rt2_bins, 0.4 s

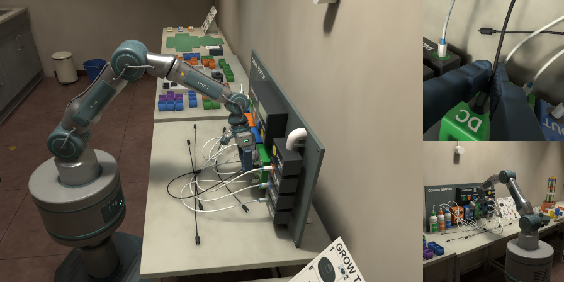R 691 119 132, 28 -25 -93, -42 84 -35, 5. Base. Camera 821 -759 849, -24 79 -56, 96 30 1

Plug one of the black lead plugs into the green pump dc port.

0 134 131 130 128 128 128 255 128 128 128
